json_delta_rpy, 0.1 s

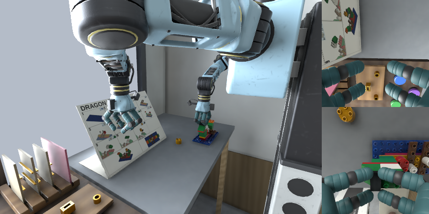R 265 -149 103, 0 1 -100, 1 -100 -1, 5, tips 19 -10 110, 19 11 110, -19 11 109, -19 -10 109. L 403 279 192, 0 0 -100, -100 -1 0, 28, tips 19 22 109, 19 -22 109, -19 -22 109, -19 22 109. Base. Camera 11 646 421, 52 -81 -26, -84 -54 0

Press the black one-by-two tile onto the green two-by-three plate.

{"right": {"position": {"x": 0.7, "y": 19.8, "z": 0.1}, "grip": 0.00}, "left": {"position": {"x": 0.0, "y": 0.4, "z": -0.1}}}
